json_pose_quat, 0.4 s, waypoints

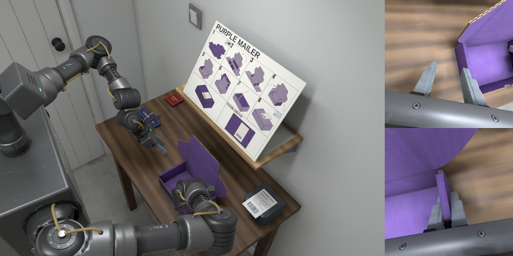R 547 -104 25, 55 5 -83, 10 -99 1, 9. L 485 173 133, 50 -27 -82, -29 -95 14, 41. Base. Camera 181 -644 1212, 32 59 -74, 88 -48 0
{"right": {"position": [0.547, -0.104, 0.025], "rotation": [0.012, -0.956, -0.051, -0.290], "gripper": 0.009}, "left": {"position": [0.485, 0.173, 0.133], "rotation": [0.108, 0.946, -0.121, 0.280], "gripper": 0.041}, "base": [0.000, 0.000, 0.000]}

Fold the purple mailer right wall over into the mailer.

{"right": {"position": [0.549, -0.103, 0.021], "rotation": [0.015, -0.951, -0.049, -0.306], "gripper": 0.000}, "left": {"position": [0.520, 0.176, 0.160], "rotation": [0.240, 0.840, -0.314, 0.372]}}
